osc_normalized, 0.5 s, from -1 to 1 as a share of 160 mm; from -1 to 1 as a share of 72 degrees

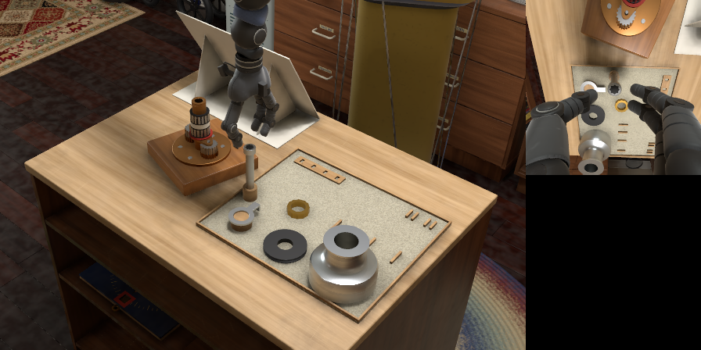R 758 -329 206, 0 -1 -100, -87 50 0, 53, tips 0 -38 177, 15 38 178, -15 37 178. Base. Camera 2101 -10 1175, -77 -16 -62, -21 98 0

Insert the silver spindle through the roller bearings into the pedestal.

[-0.002, -0.004, -0.057, 0.001, 0.002, -0.020, 0.51, 0.000, 0.054, -0.004, 0.000, -0.050, -0.001, 0.000, -0.049, 0.002, 0.000, 0.000, 0.000]
